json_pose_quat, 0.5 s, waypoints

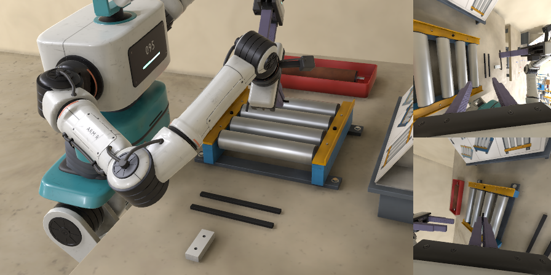R 460 -27 224, 0 70 -71, -2 -71 -70, 4. L 388 146 250, 1 -71 -71, 0 -71 71, 60. Base. Camera 677 -1054 755, -31 80 -51, 95 32 -8
{"right": {"position": [0.460, -0.027, 0.224], "rotation": [0.379, -0.925, 0.010, 0.002], "gripper": 0.004}, "left": {"position": [0.388, 0.146, 0.250], "rotation": [0.384, 0.923, 0.003, 0.002], "gripper": 0.060}, "base": [0.000, 0.000, 0.000]}

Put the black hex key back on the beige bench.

{"right": {"position": [0.498, -0.069, 0.209], "rotation": [0.313, -0.908, 0.265, 0.089], "gripper": 0.000}, "left": {"position": [0.385, 0.242, 0.265], "rotation": [0.380, 0.925, 0.001, 0.000], "gripper": 0.128}}
